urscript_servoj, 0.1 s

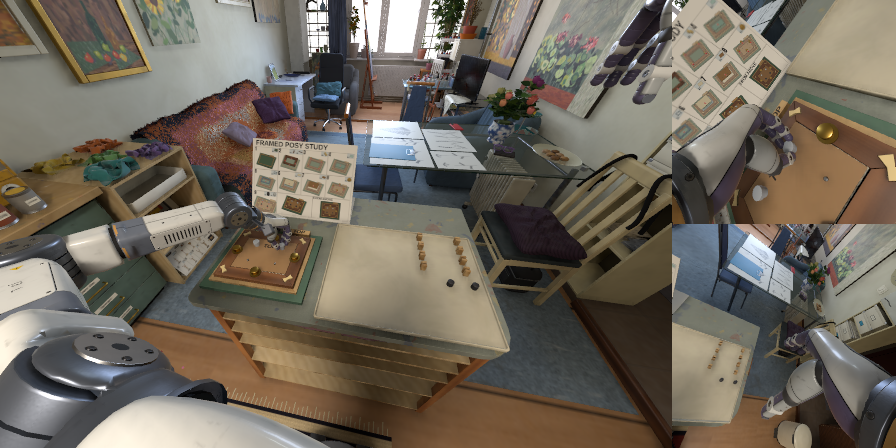R joints 125 30 -80 74 -94 98 -137, 591 -161 543, 0 0 -100, 100 0 0, 96, tips 15 -12 123, 21 106 124, 4 106 125, -13 107 122, -28 104 102. L joints 26 78 -39 105 67 -45 15, 517 415 61, -1 0 -100, -98 20 1, 13, tips 15 -31 125, 23 -60 126, 5 -57 125, -10 -43 56, -22 -42 51. Torso joints 718. Base. Head 25 41. Camera 127 35 598, 68 32 -66, 42 -91 0
servoj([2.1860, 0.5252, -1.4044, 1.2859, -1.6389, 1.7080, -2.3872]) # right
rq_move(0) # right
set_thumb([0.015, -0.012, 0.123]) # right
set_index([0.021, 0.106, 0.124]) # right
set_middle([0.004, 0.106, 0.125]) # right
set_ring([-0.013, 0.107, 0.122]) # right
set_little([-0.028, 0.104, 0.102]) # right
servoj([0.4572, 1.3627, -0.6817, 1.8349, 1.1737, -0.7908, 0.2704]) # left
rq_move(221) # left
set_thumb([0.015, -0.031, 0.125]) # left
set_index([0.023, -0.060, 0.126]) # left
set_middle([0.005, -0.057, 0.125]) # left
set_ring([-0.010, -0.043, 0.056]) # left
set_little([-0.022, -0.042, 0.051]) # left
set_torso([0.718])
set_base([0.000, 0.000, 0.0000])
set_head([0.4332, 0.7201])

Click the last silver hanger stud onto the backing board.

servoj([2.1861, 0.5264, -1.4042, 1.2872, -1.6387, 1.7080, -2.3870]) # right
servoj([0.4613, 1.3610, -0.6802, 1.8373, 1.1723, -0.7981, 0.2723]) # left
rq_move(205) # left
set_thumb([0.015, -0.027, 0.125]) # left
set_index([0.023, -0.065, 0.126]) # left
set_middle([0.004, -0.062, 0.125]) # left
set_ring([-0.011, -0.042, 0.056]) # left
set_base([0.000, 0.000, -0.0003])
